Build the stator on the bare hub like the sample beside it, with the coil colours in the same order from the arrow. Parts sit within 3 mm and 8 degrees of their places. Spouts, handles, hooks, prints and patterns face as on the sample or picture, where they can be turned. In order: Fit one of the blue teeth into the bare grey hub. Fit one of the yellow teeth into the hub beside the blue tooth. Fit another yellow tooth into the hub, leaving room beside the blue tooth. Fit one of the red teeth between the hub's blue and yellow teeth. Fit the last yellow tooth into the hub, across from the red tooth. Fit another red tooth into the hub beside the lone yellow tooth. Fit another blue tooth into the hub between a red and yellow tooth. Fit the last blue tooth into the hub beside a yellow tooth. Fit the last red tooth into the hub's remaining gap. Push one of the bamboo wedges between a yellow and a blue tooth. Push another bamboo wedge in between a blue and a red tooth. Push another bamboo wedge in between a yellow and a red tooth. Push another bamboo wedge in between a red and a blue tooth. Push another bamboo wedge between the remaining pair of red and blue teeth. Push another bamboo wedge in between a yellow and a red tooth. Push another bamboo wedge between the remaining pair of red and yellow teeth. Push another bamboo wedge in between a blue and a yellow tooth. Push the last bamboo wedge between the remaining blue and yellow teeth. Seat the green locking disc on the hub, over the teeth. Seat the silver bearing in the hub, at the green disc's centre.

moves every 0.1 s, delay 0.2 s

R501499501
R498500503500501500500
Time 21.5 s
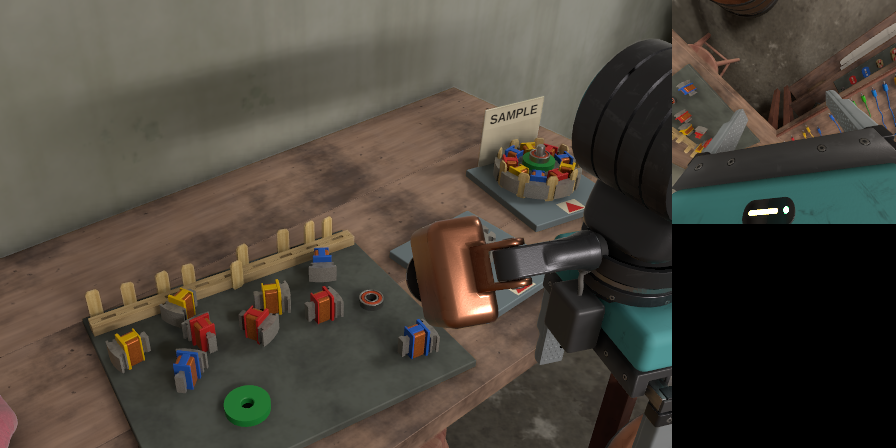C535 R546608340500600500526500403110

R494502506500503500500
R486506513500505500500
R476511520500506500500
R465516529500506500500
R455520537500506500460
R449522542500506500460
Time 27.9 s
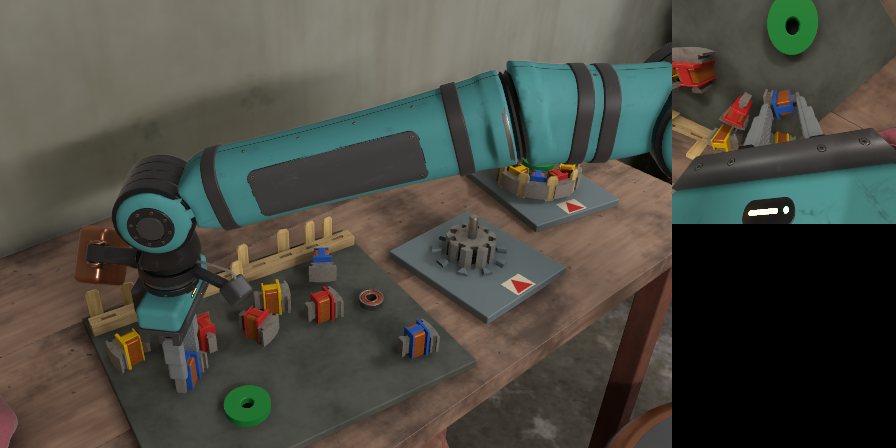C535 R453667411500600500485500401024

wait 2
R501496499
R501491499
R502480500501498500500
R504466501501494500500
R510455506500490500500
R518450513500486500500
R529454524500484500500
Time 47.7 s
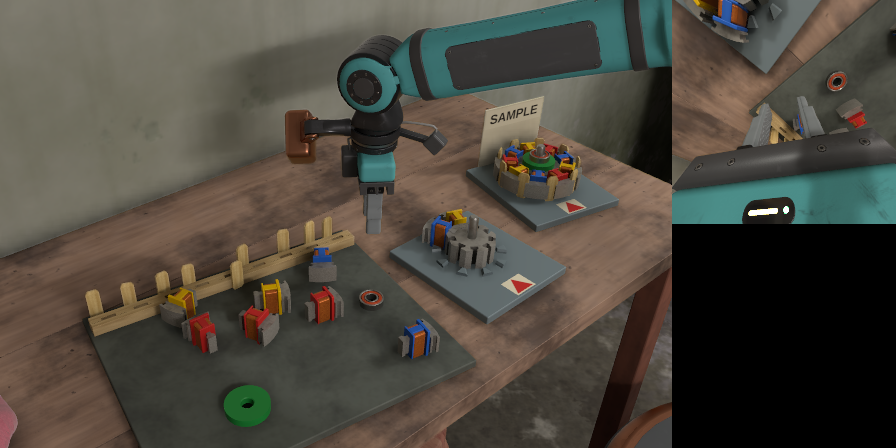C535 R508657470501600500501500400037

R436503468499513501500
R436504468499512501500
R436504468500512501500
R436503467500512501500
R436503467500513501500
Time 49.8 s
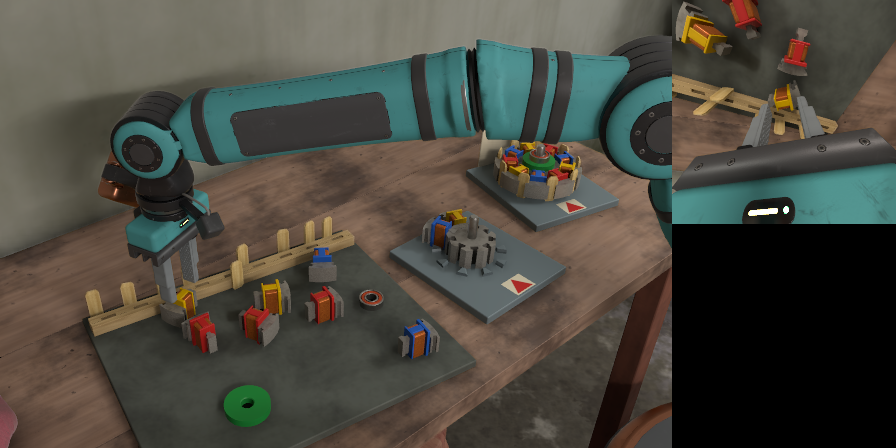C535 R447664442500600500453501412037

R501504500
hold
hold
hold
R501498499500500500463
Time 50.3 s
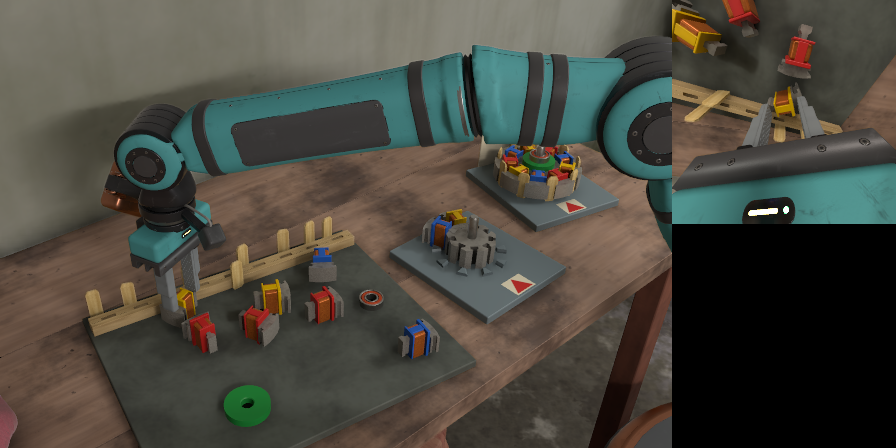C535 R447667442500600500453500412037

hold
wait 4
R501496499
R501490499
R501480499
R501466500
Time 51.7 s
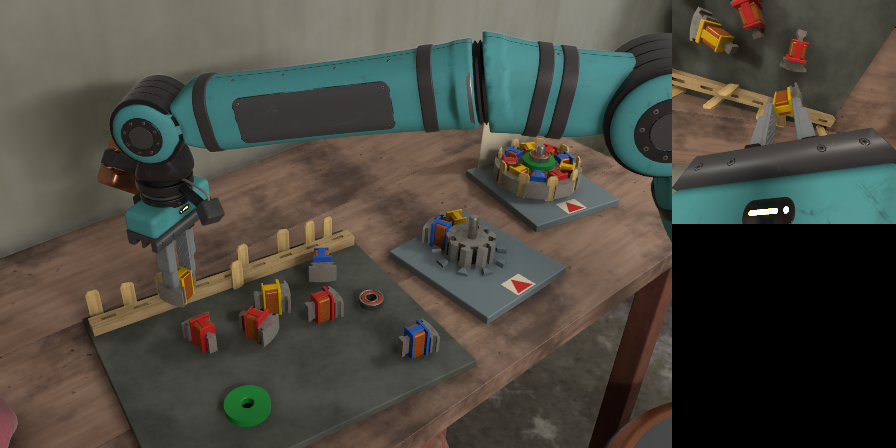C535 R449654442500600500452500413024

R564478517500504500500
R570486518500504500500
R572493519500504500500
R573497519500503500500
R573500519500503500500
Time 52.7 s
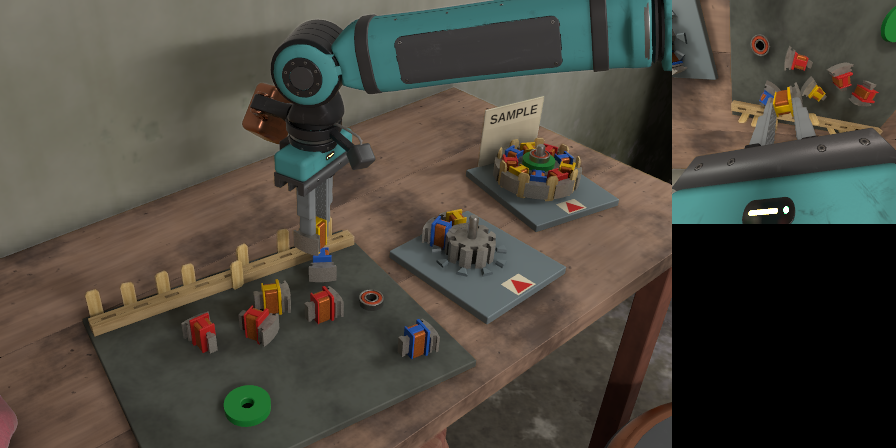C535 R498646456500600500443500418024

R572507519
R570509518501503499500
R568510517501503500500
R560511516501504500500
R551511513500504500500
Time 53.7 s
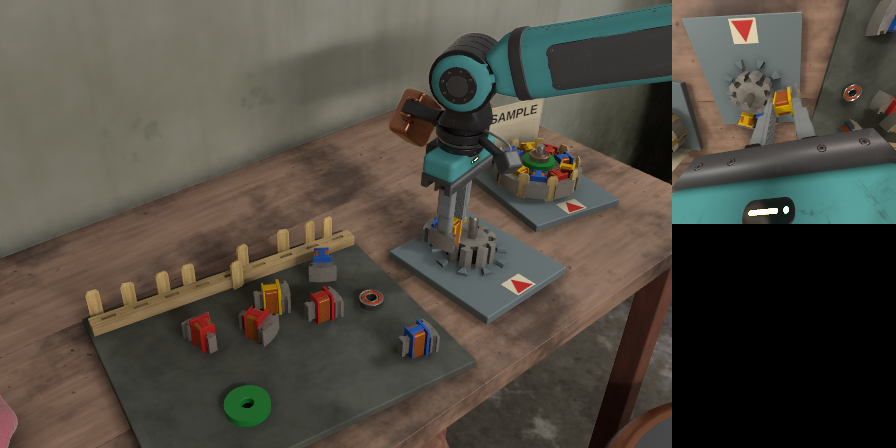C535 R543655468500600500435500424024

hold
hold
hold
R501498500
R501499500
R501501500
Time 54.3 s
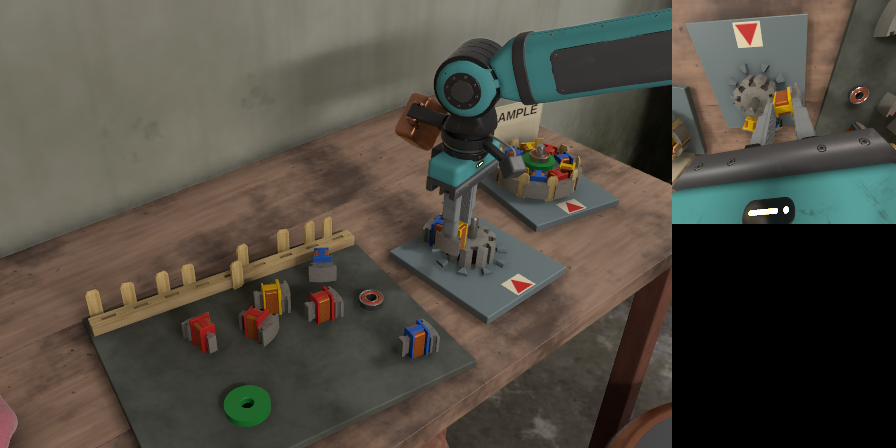C535 R544656468500600500435500424024

R501503499
R501504499
R501505499
R501505499
R501505500
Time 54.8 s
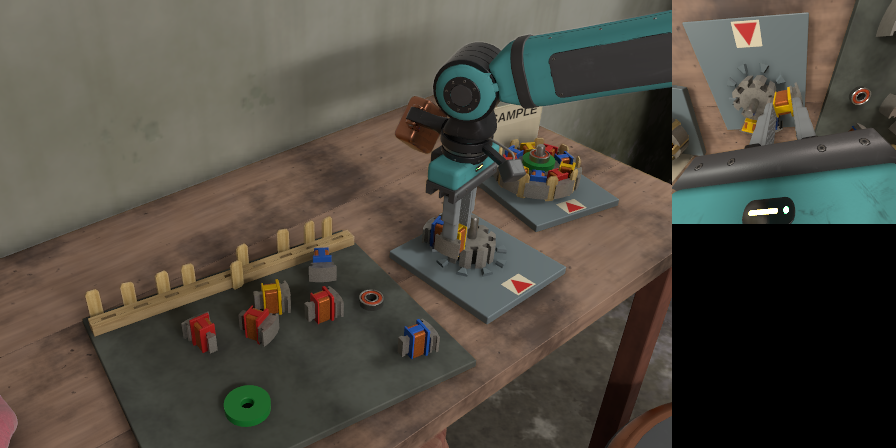C535 R544658468500600500435500424024

R501505500
R501505500
R501505499
R501505499
R501506499
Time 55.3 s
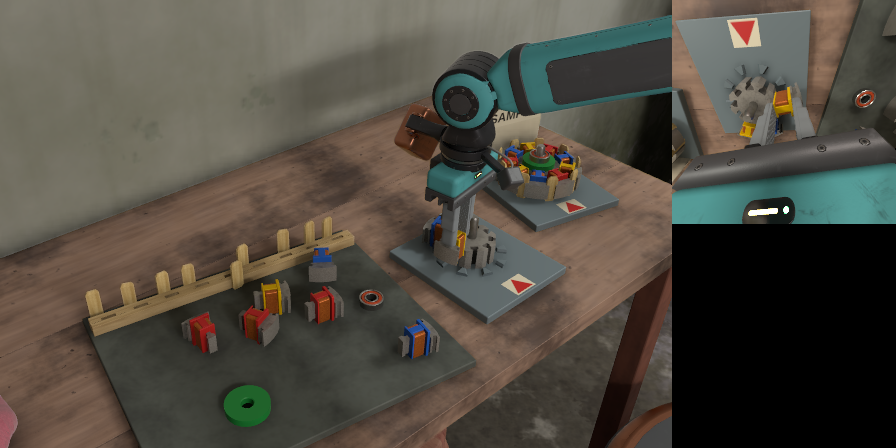C535 R544661468500600500435500424024

R501506499
R501507499
R501507499
R501507499
R501507499
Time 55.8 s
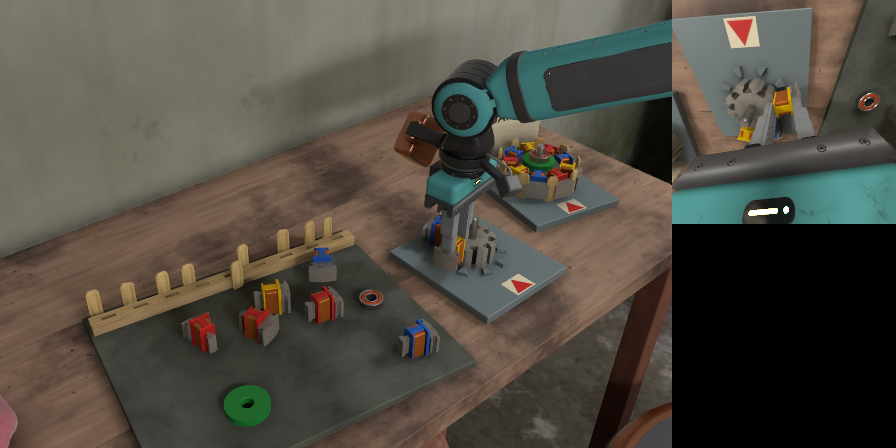C535 R544664468500600500435500424024

R501506499
R501506499
R501506499
hold
hold
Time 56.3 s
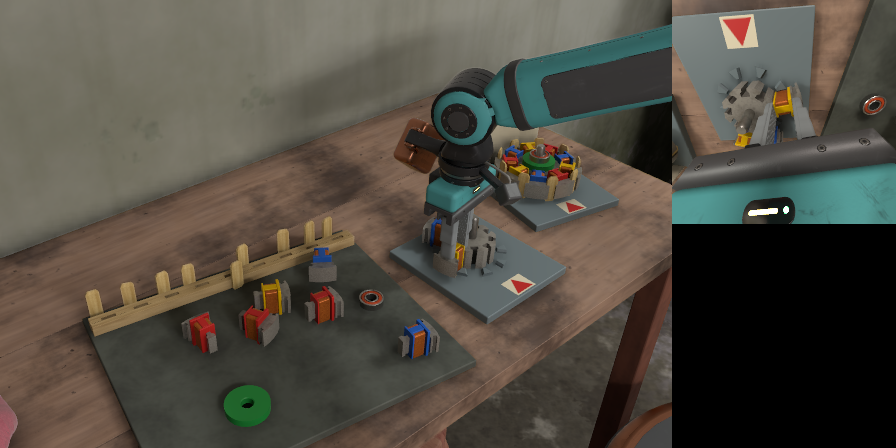C535 R544666468500600500435500424024

hold
R501501499
R501499499499500500513
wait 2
R501498500500500501500
R501497500
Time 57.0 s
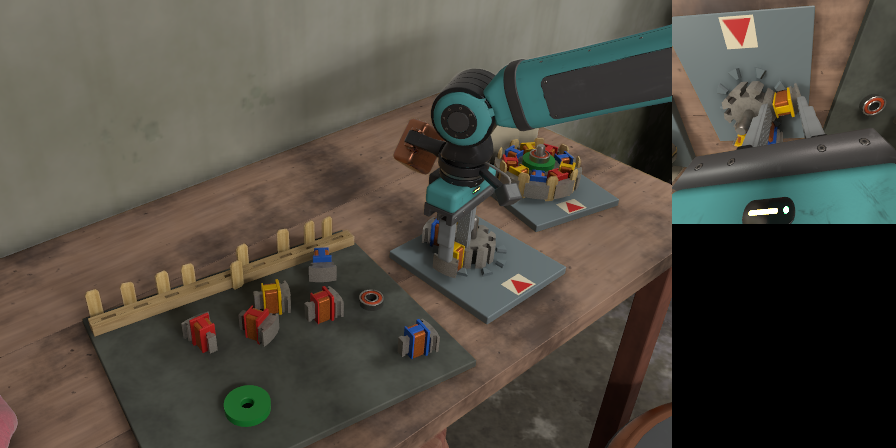C535 R544666468500600500435500424037

R501493500
R500488499500499500500
R498482498500495500500
R493478495500490500500
R481479490500485500500
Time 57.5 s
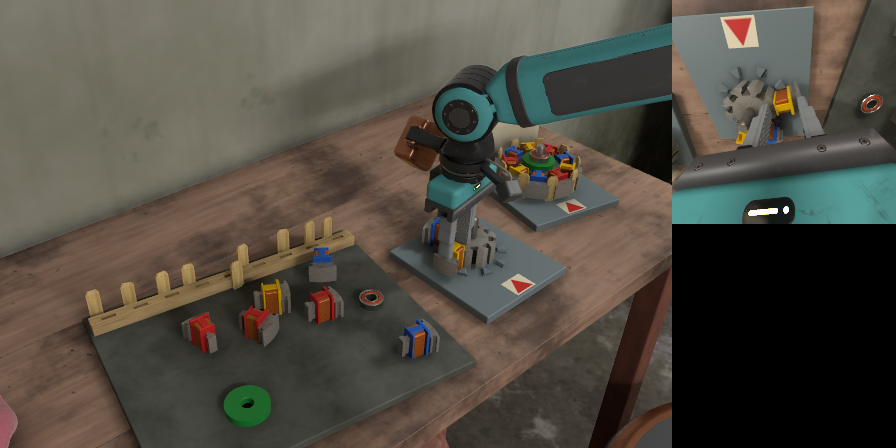C535 R544664468500600500436500423037

R468482484500481500500
R453488478500479500500
R444492473500478500500
R438495470500477500500
R436497469500477501500
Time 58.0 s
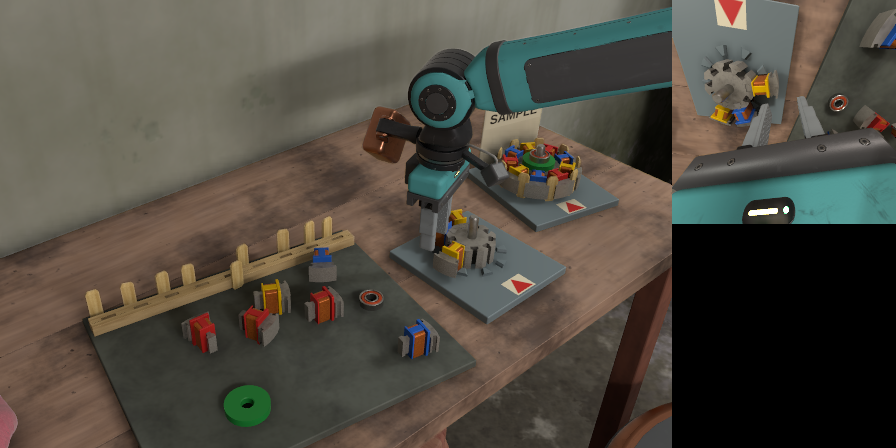C535 R531658462500600500456500410037

R435499468500477501500
R435501468500478501500
R435502468500478500500
R435503469499478500500
R435503469499477500500
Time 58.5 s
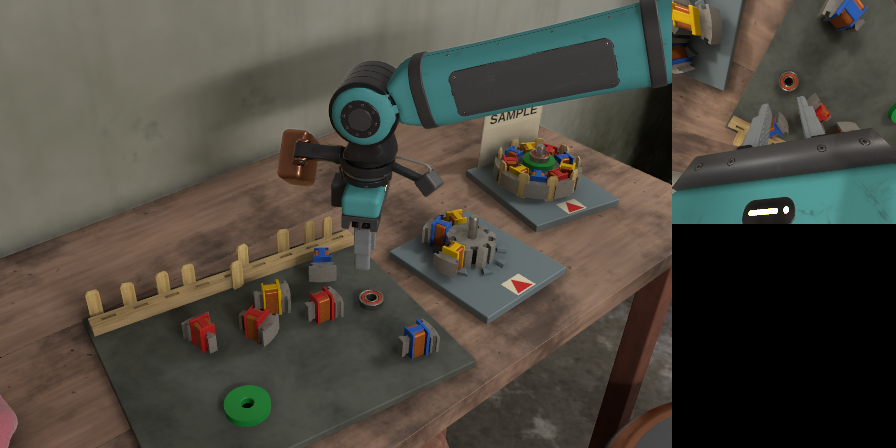C535 R505658450500600501486501401037

R436504469499477501500
R436504468500478501500
R436504468500478501500
R438504470500478501500
R442504472499477501500
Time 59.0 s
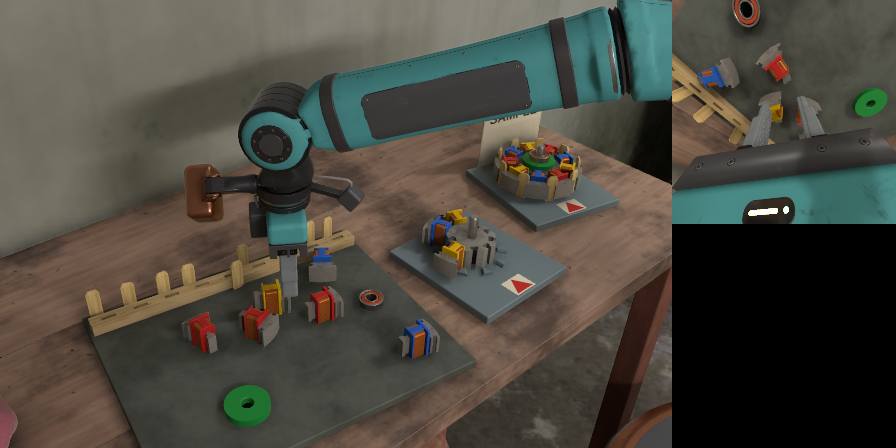C535 R479660438500600500517500401037

R450503476499477501500
R459502480500478500500
R471501486500478500500
R481501490500479500500
R490500494500484501500
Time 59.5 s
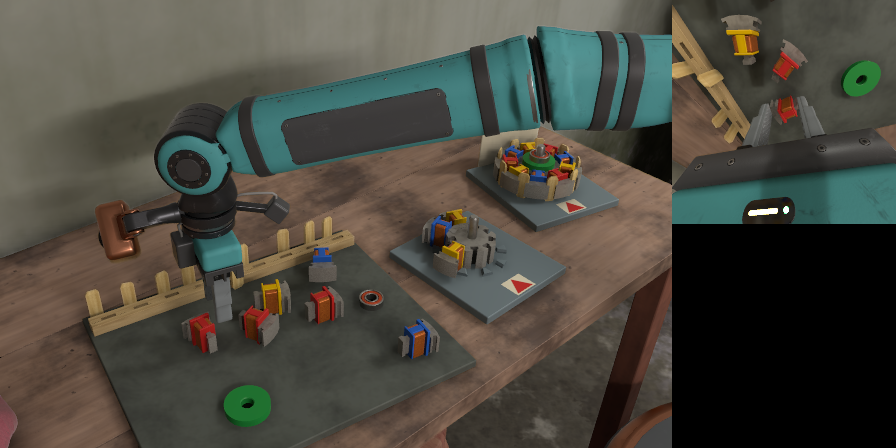C535 R459661429500600500546500411037

hold
hold
hold
hold
R501504500500499500500
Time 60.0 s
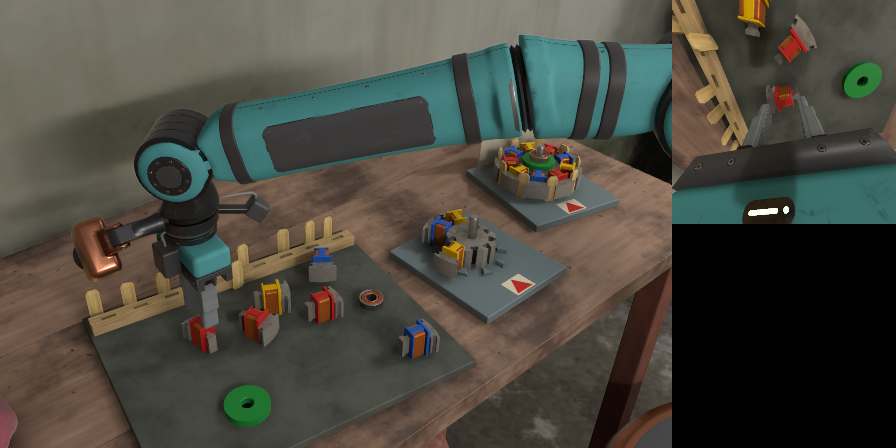C535 R456662428500600500558500419037

R501510499500498500500
R501513499
R501513499
hold
R501504500
hold
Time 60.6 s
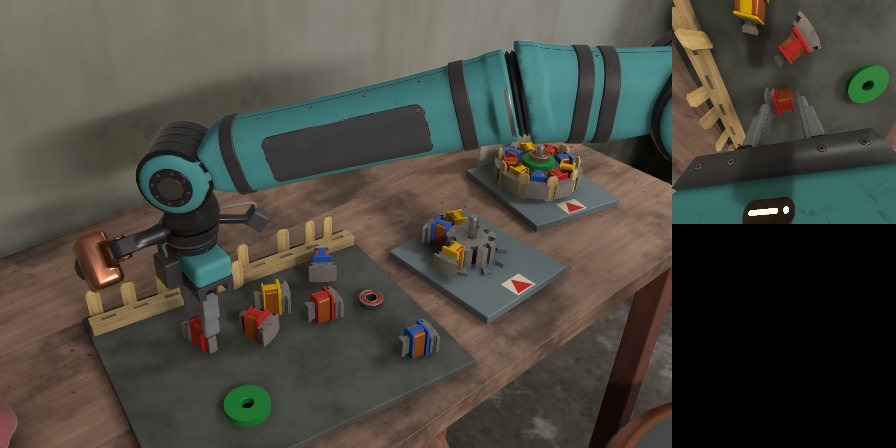C535 R456666428500600500559500420037

hold
R501499499500500500463
hold
hold
hold
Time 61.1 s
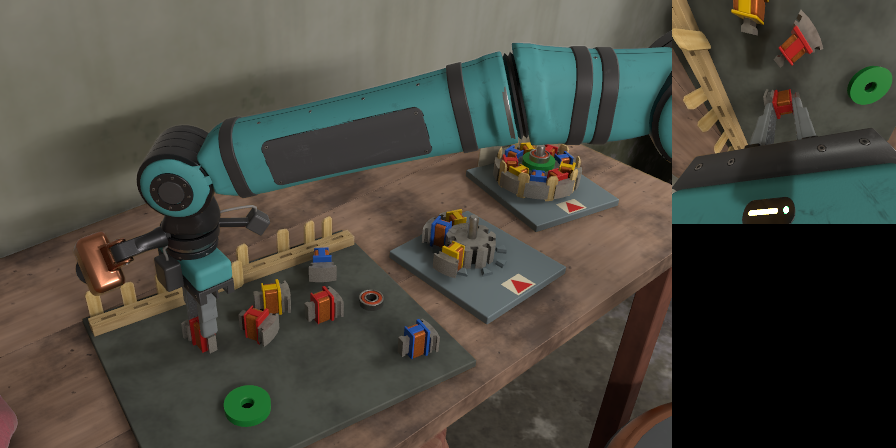C535 R456667428500600500559500420024

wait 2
R501496500
R501491500
R501482500
R502470499
R504463500500497500500
R507462503500493500500
R517466509500488500500
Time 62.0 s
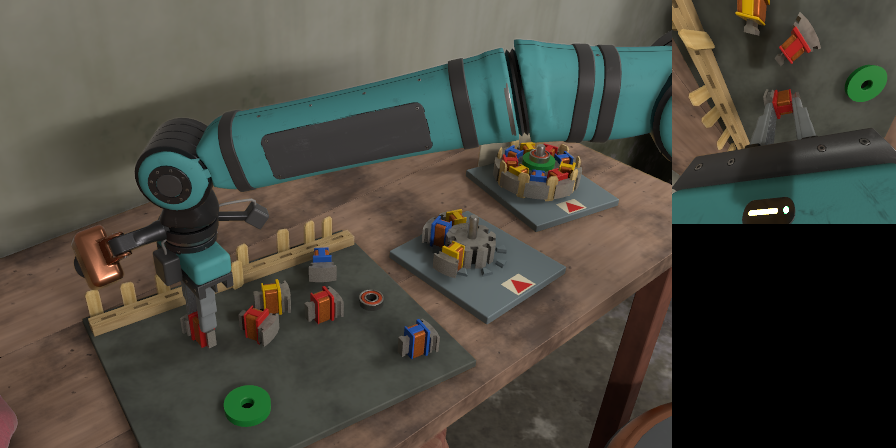C535 R457662428500600500559500420024

R530471517500484500500
R544477524500482500500
R554482530500481500500
R560488533500481500500
R563492535500481500500
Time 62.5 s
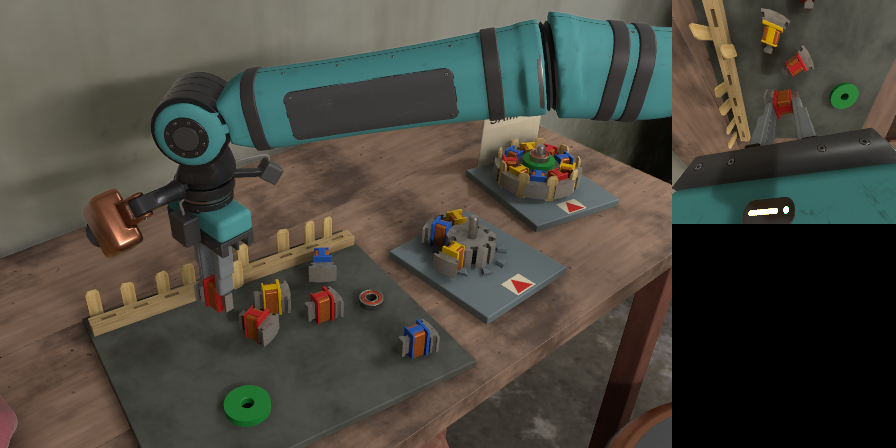C535 R466651433500600500573500432024

R563494535500480500500
R563496535500480500500
R563496535500481500500
R564497535500481500500
R564497536501481500500
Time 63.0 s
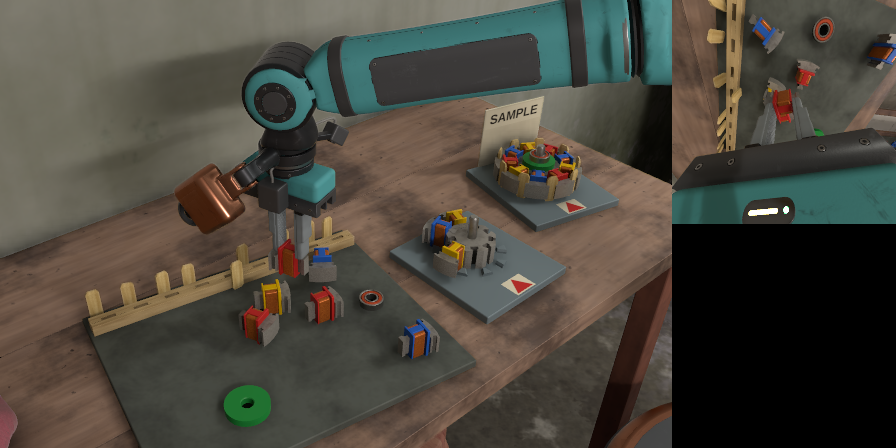C535 R490648447500600500589500454024

R564498536501481500500
R564498536501481499500
R564498535500481499500
R562498535500480499500
R560498533500481500500
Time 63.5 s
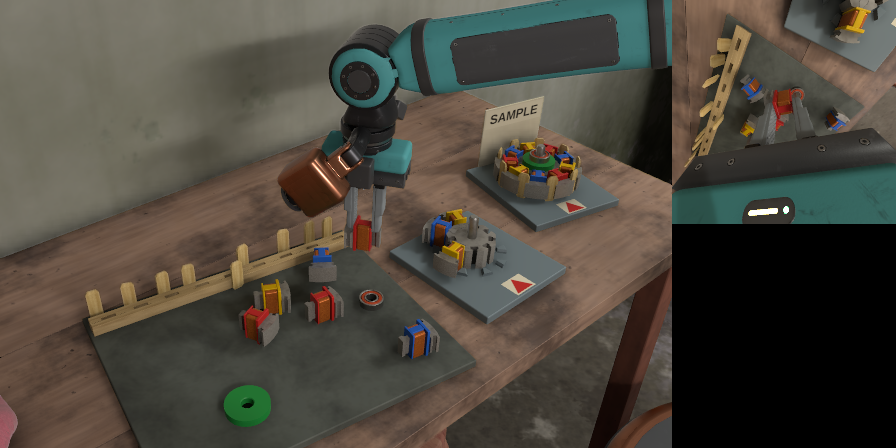C535 R515648461499600500598501478024

R553501530501481500500
R545504525501481500500
R533509519501482500500
R521514511500485499500
R511516505500490499500
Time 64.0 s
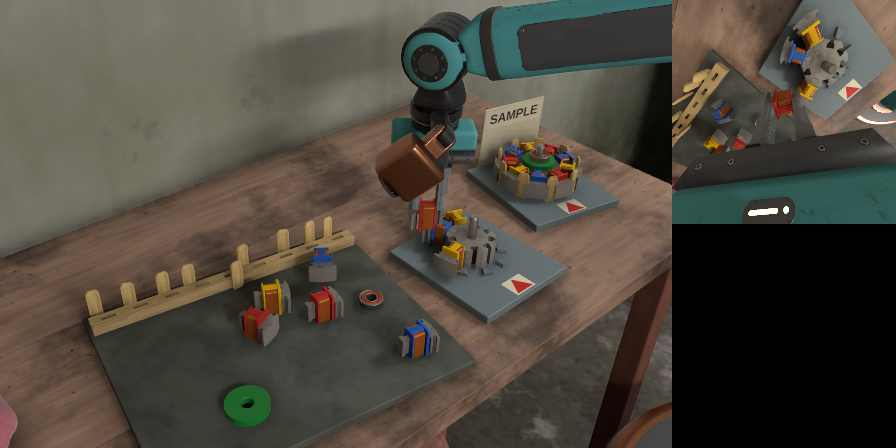C535 R536650473499600500600501505024

R505515502
R502511501
hold
R502501499
hold
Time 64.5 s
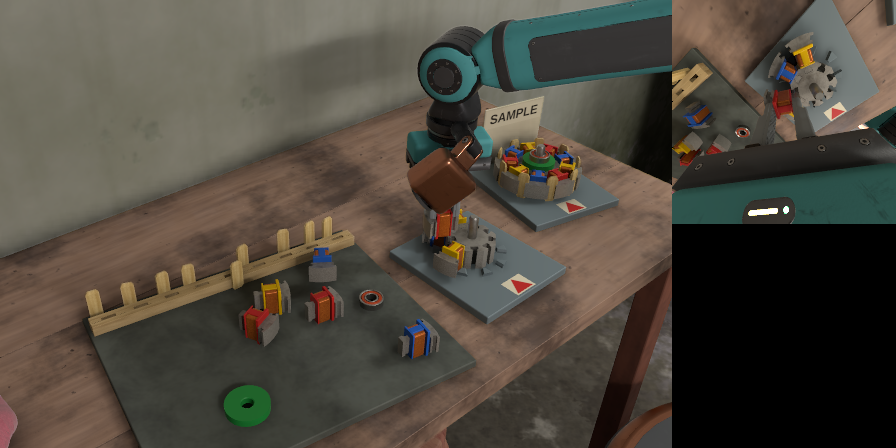C535 R540656476500600500599500516024

hold
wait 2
R500499500
R500501500
R500503500
R501504499
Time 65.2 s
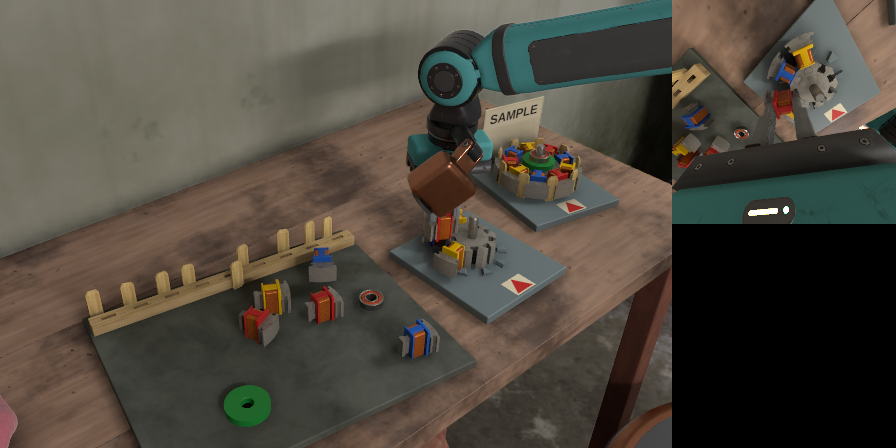C535 R540656476500600500599500516024

R501505499
R501505499
R500505500
R501505500
R501506499
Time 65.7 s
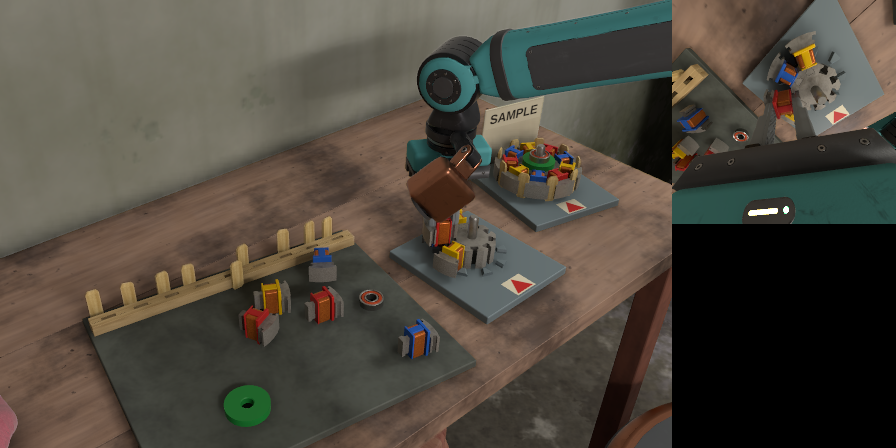C535 R540659476500600500599500516024

R501506499
R501506499
R501506500
R501506500500500501500
R501507500
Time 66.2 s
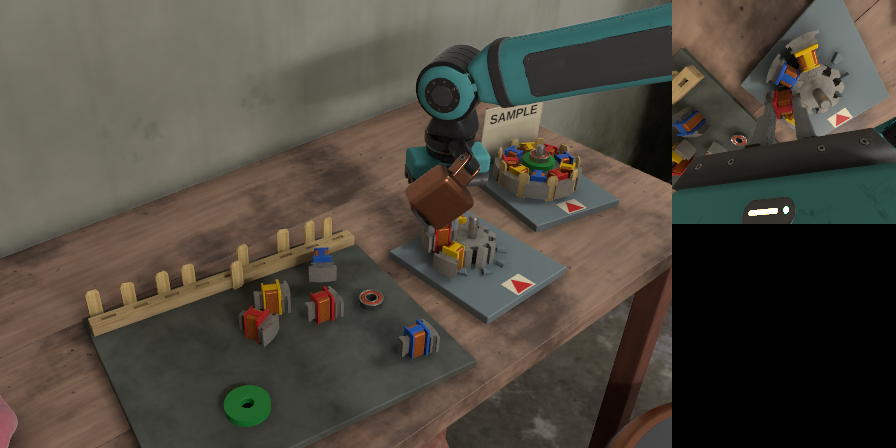C535 R540662476501600500599500516024

R501507500
R501507499
R500507499
R500506499
R500506500
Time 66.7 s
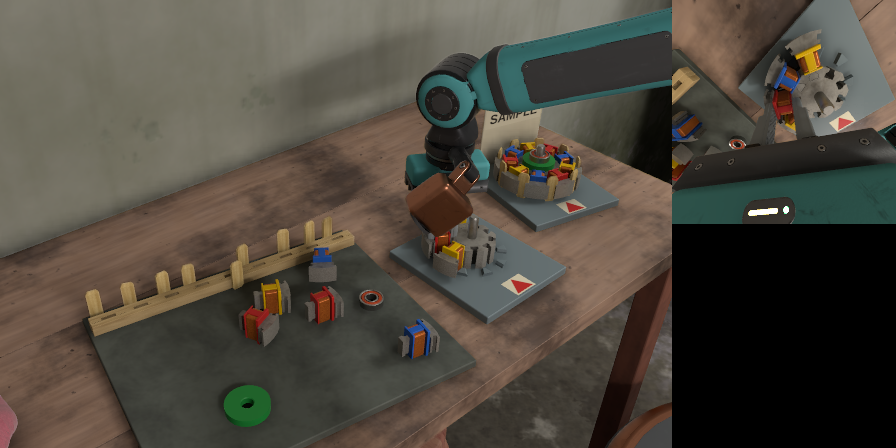C535 R540665476500600500599500516024

R501506500
hold
hold
hold
R501501500
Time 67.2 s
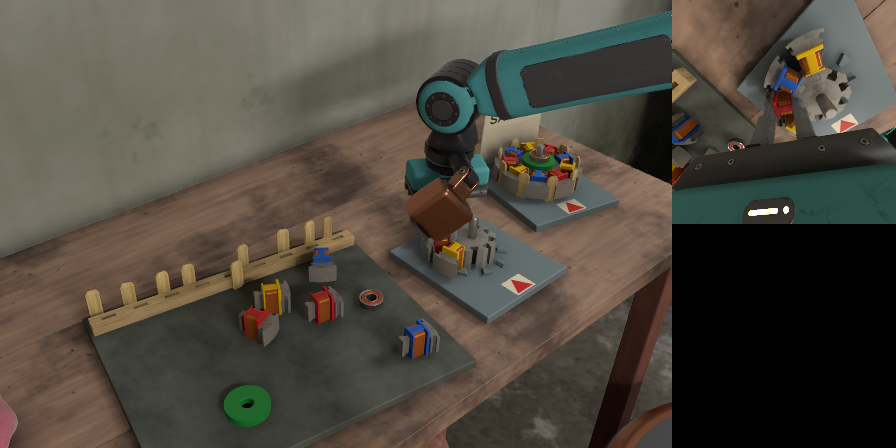C535 R540666476500600500599500516024

R501499500500500500513
hold
hold
R501497499
hold
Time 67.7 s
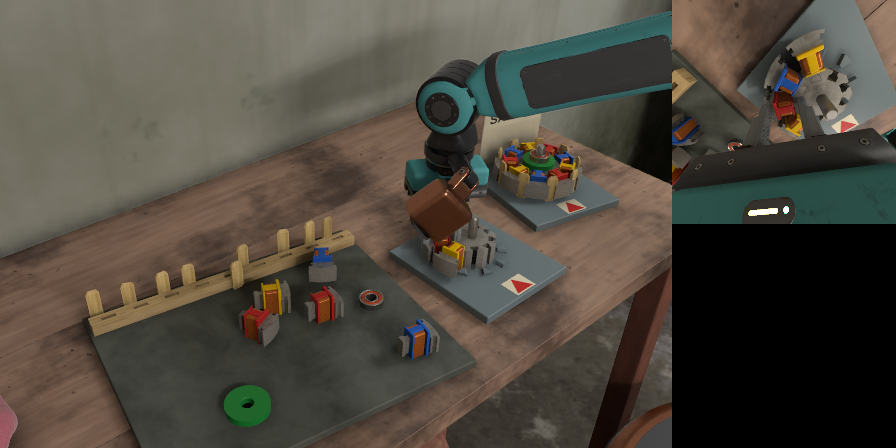C535 R540666476500600500599500516037

R501493499
R501489499
R499483498
R495479497
R484480492500499500500
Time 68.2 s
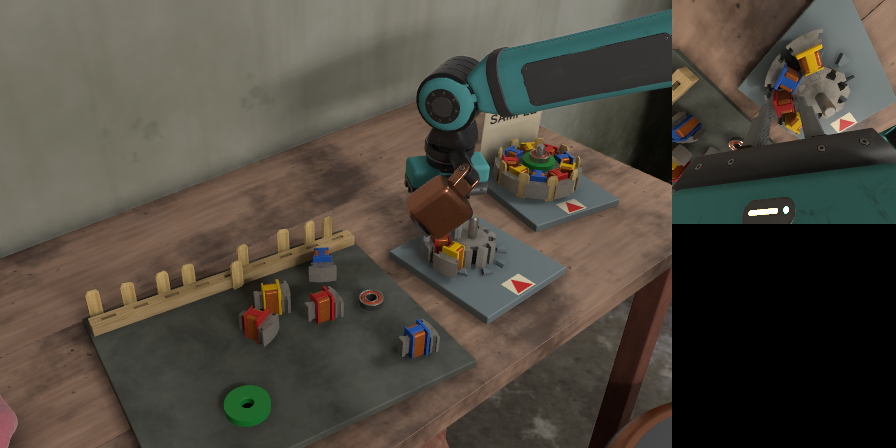C535 R540664476500600500599500516037

R472483486
R458488479
R448492473500499500500
R442496470
R439499469
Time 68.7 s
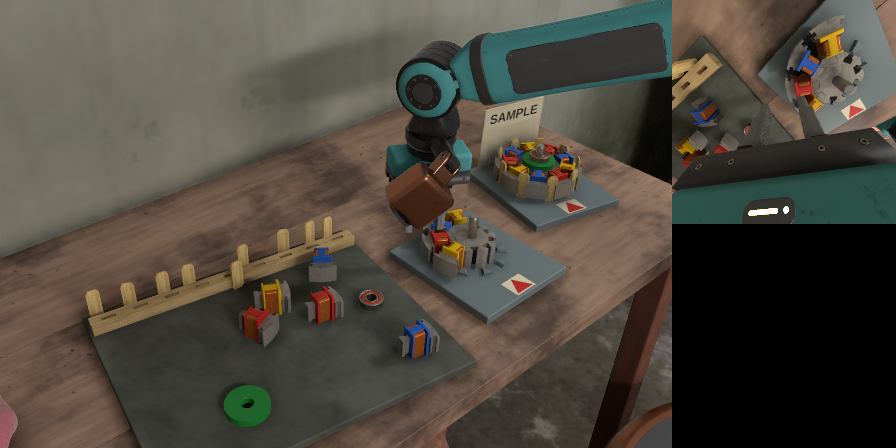C535 R528658470500600500599500517037

R438501468
R438503468500499501500
R438504468
R439505469
R442504471
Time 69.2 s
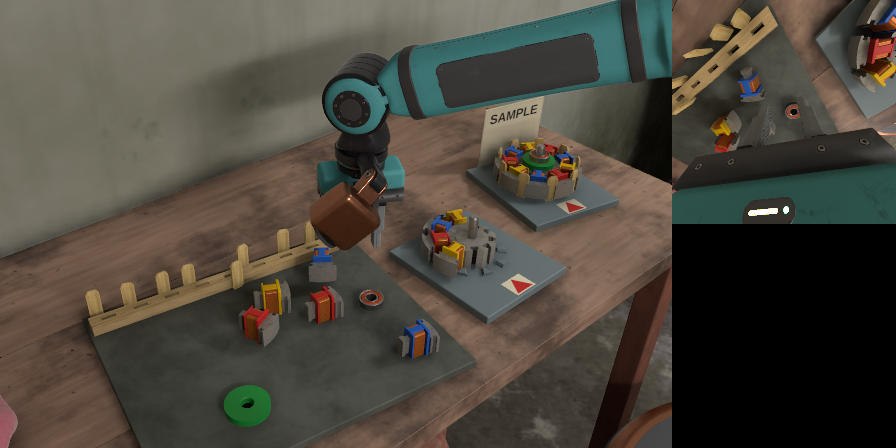C535 R503659458500600500598500518037

R446504473500499500500
R454503476
R462503480
R473502485499499501500
R483501491
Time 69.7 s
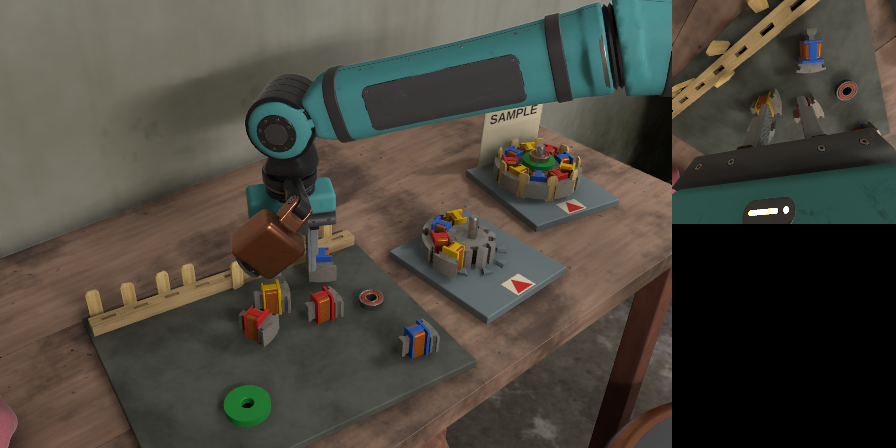C535 R482661448501600500598499519037

R491499495
hold
hold
hold
hold
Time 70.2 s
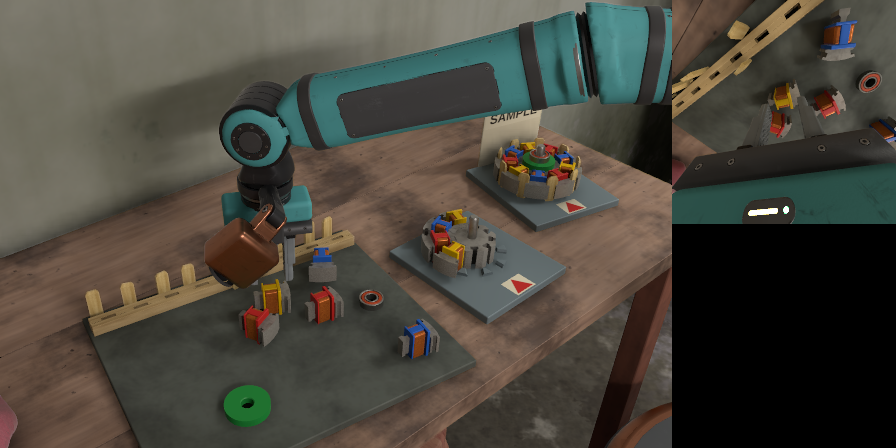C535 R478661446500600499598500519037

R501505499501499500500
R501510499501498500500
R500514499
R500513500
R501509500
hold
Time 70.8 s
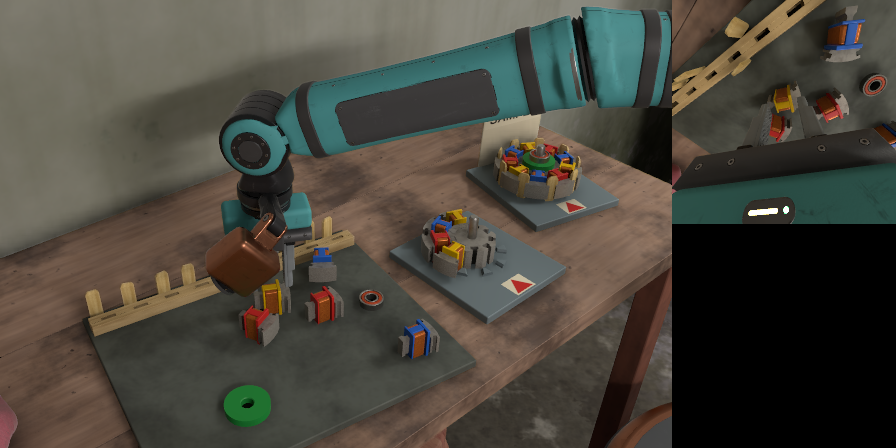C535 R477665446500600500598500521037

hold
hold
R501498499500500500463
hold
hold
hold
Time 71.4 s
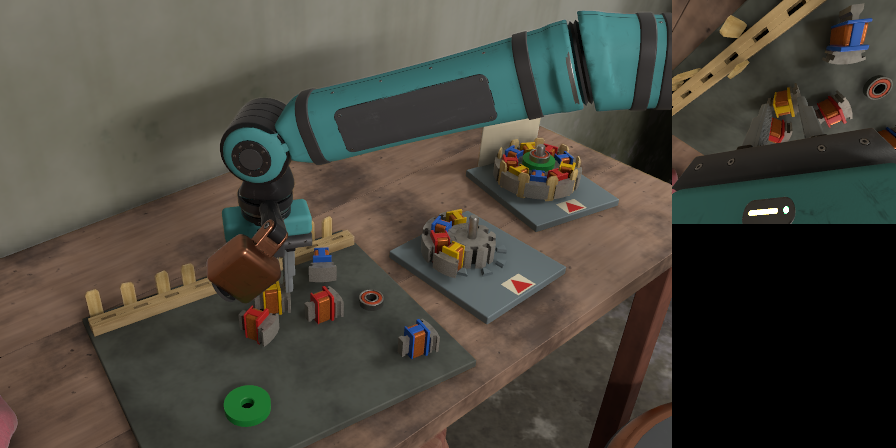C535 R478667446500600500598500521024

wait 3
R501493500500501501500
R501486500500502501500
R504473501500504500500
R508460502500505500500
R518448505500506500500
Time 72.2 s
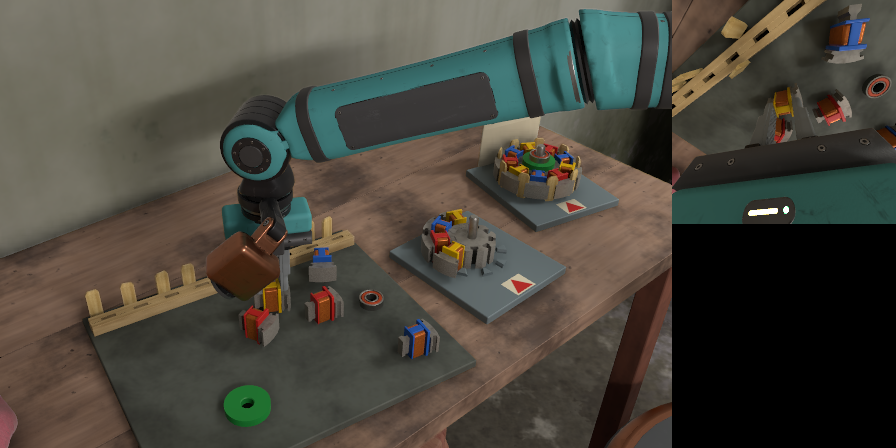C535 R478664446500600500598500519024

R529442509500506500500
R543445514500506500500
R553454517500506500500
R562467520500507500500
R566475521500507500500
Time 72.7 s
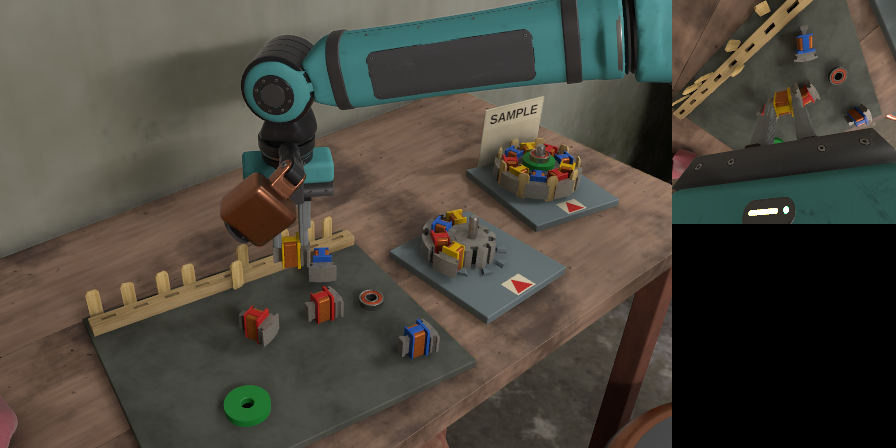C535 R489645450500600500599500511024

R569484523500507500500
R570489523500506500500
R571492524500506500500
R571494524500507499500
R571494523501507499500
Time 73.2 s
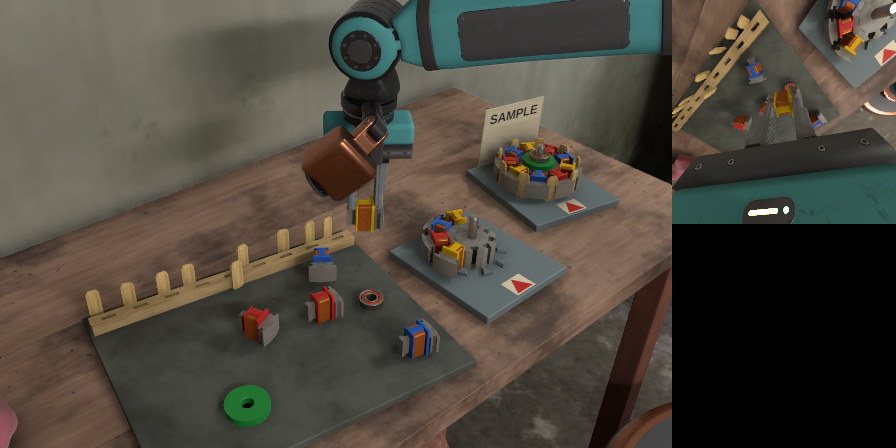C535 R515638459499600499600501502024

R571495523501507499500
R572495523501506500500
R571497524500506500500
R569504523500506500500
R564512521500507499500
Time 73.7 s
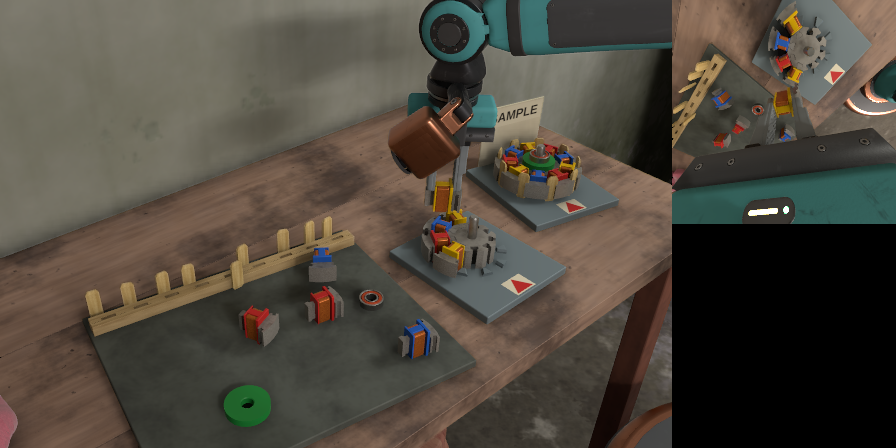C535 R543637468499600500600501493024

R553525517500507499500
R541535513500507499500
R526540509501506500500
R515539505501505500500
R508530502
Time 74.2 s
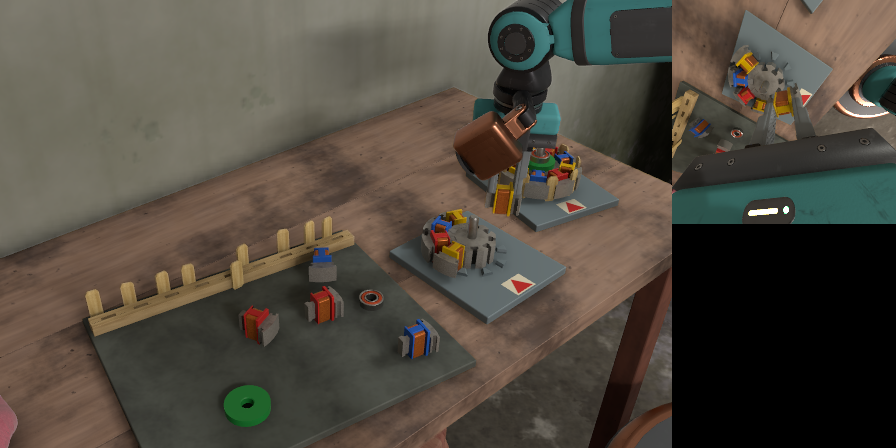C535 R563647475500600500599500484024

R504520500
R502510499
hold
hold
hold
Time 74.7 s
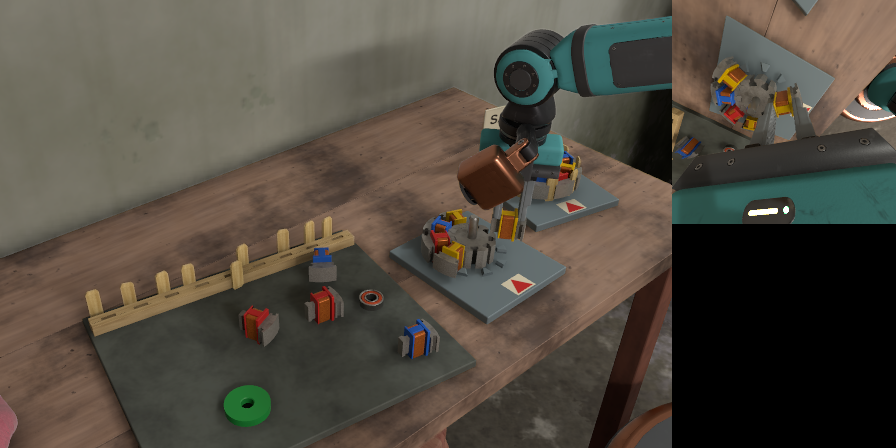C535 R564656475500600500598500482024

hold
R501499500
R501501500
R501503500
R501505500
R501505500
R501506499
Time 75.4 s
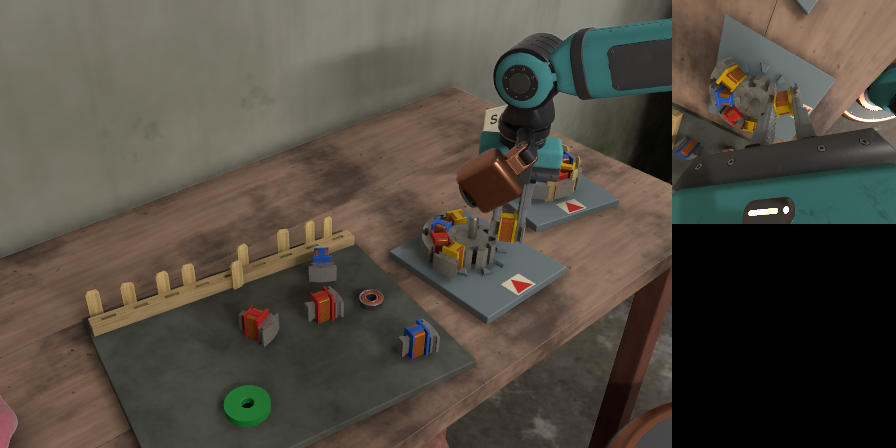C535 R564657475500600500598501482024

R501505499
R501506499
R501505499
R501505500
R501505500
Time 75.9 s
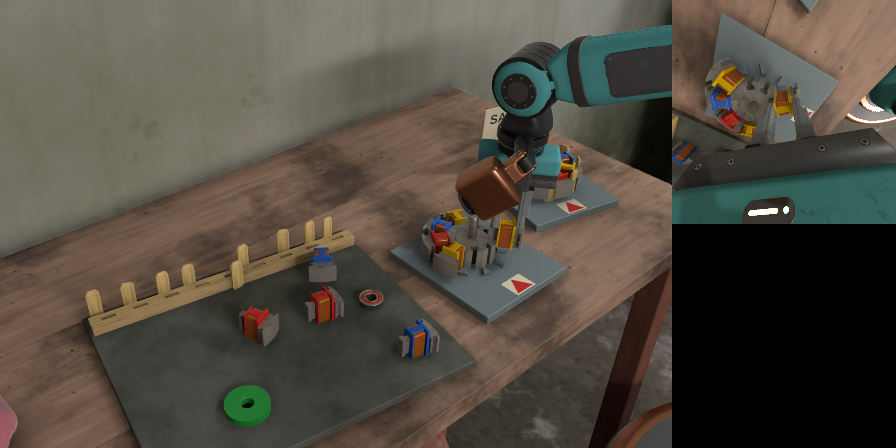C535 R564661475500600500598500482024

R501506500
R501507499
R501507499
R501507499
R501507500
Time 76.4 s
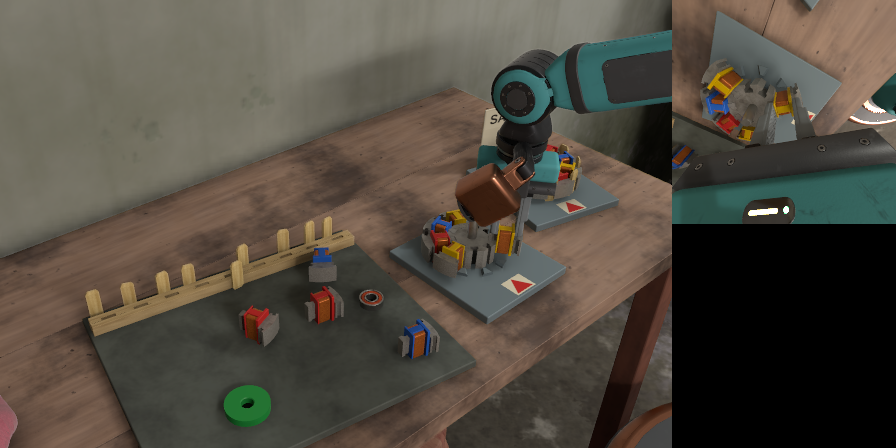C535 R564663475499600500598501482024

R501507500
R501507500
R501506499
R501506499
hold
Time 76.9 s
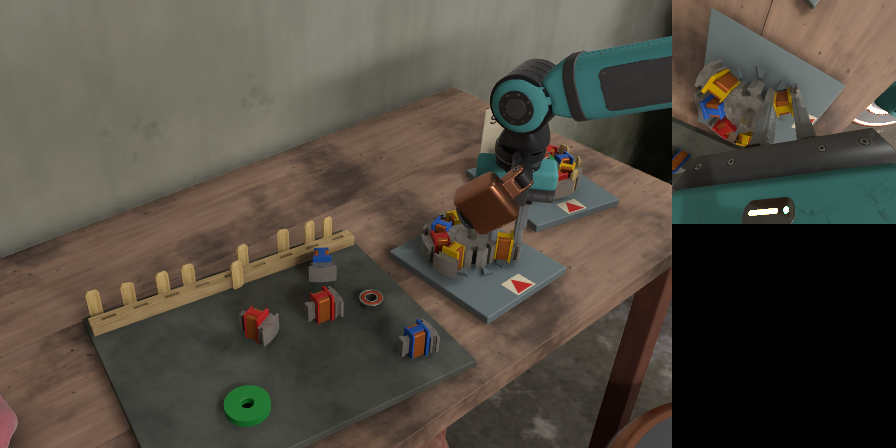C535 R564666475499600500598501482024

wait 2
R501502500
R502499500500500500513
hold
R501498499
R501497499
R501497499
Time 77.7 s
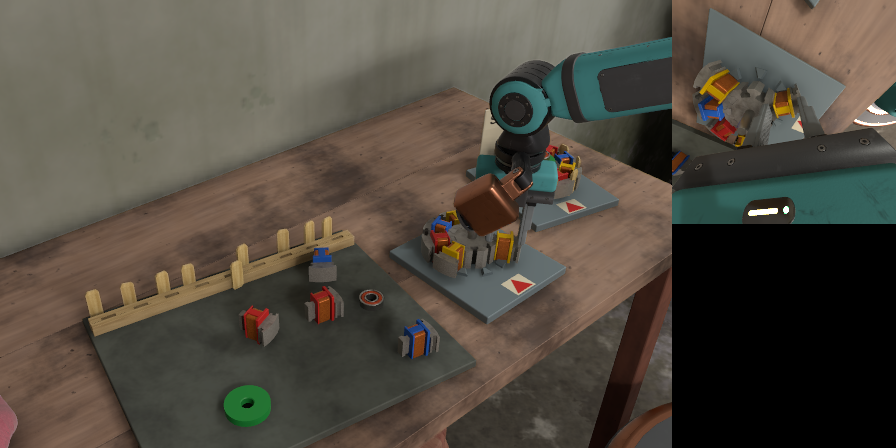C535 R564666475500600500598500482037

R501493500
R501487500
R499475499500501500500
R496464497500502500500
R488456493500504500500
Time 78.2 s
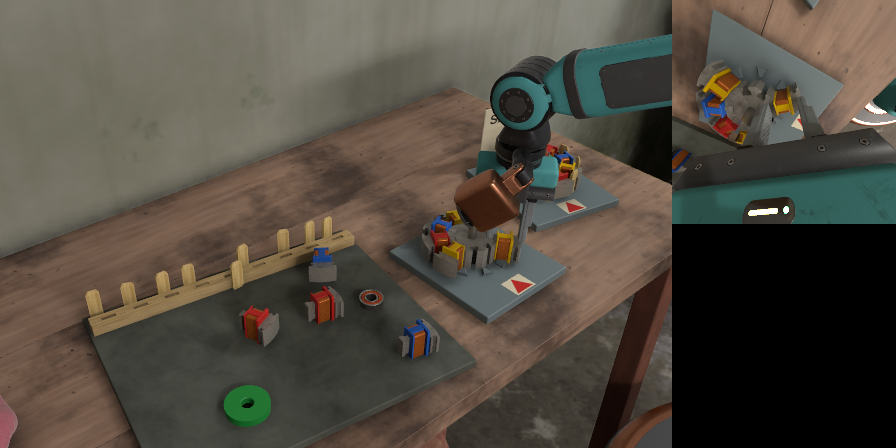C535 R564663475500600500598500482037

R477454488500504500500
R464460481500504500500
R452469476500504500500
R444480472500504500500
R439490470499504500500
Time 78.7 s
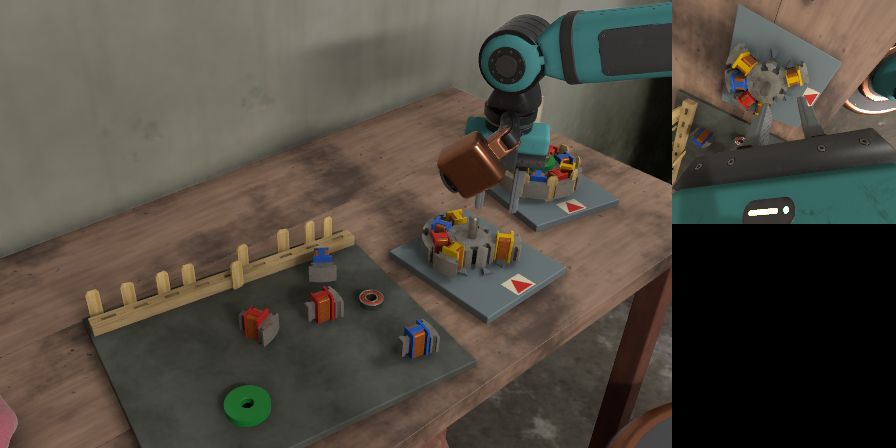C535 R554647471500600500597500477037

R437499469499505500500
R437505468
R437509468500504501500
R437512468500504501500
R437515469500505501500
